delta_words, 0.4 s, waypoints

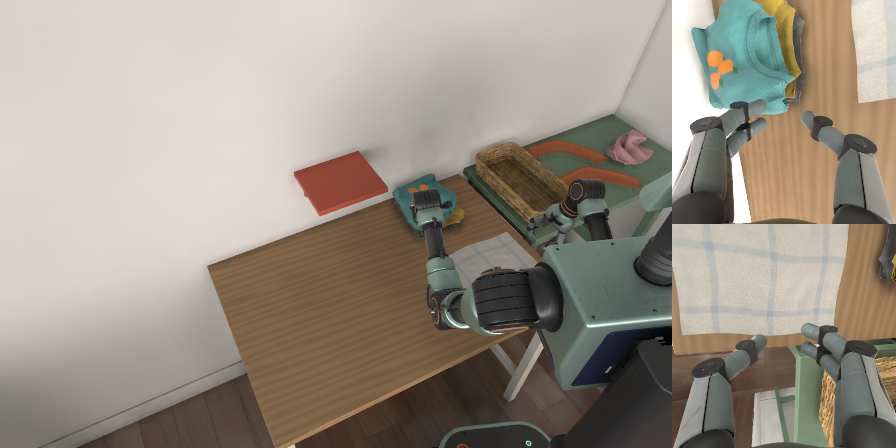R 601 1178 1004, -26 96 10, -46 -21 86, 37, tips 0 -28 146, 12 27 147, -12 27 147. L 251 1171 1086, 12 86 50, 23 46 -86, 38, tips 0 28 145, 12 -27 146, -12 -27 146. Base. Camera 1297, -2 74 68, 100 3 0

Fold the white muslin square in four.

R right 1 down 2 near 1 tipaway 0t500500500i500500500m500500500 L right 15 down 2 near 63 tipaway 1t500500500i500500500m500500500 B500500500
